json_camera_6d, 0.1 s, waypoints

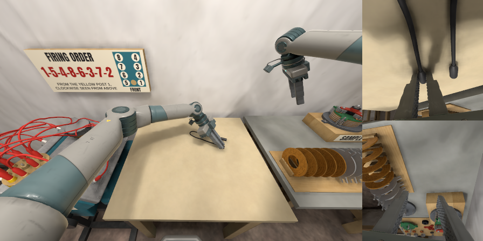R 541 -105 574, 51 75 42, 30 -62 73, 56. L 225 139 692, 62 75 21, 48 -58 66, 14. Base. Head 0 40. Camera 572, 0 -76 -65
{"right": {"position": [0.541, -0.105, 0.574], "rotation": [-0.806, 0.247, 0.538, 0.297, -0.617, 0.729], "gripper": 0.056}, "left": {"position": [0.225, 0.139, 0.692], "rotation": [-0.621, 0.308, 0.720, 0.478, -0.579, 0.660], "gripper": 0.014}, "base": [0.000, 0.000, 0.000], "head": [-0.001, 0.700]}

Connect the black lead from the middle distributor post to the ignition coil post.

{"right": {"position": [0.541, -0.105, 0.573], "rotation": [-0.806, 0.247, 0.538, 0.298, -0.617, 0.728], "gripper": 0.056}, "left": {"position": [0.191, 0.144, 0.650], "rotation": [-0.520, 0.098, 0.849, 0.536, -0.737, 0.413], "gripper": 0.000}, "base": [0.000, 0.000, 0.000], "head": [0.007, 0.689]}
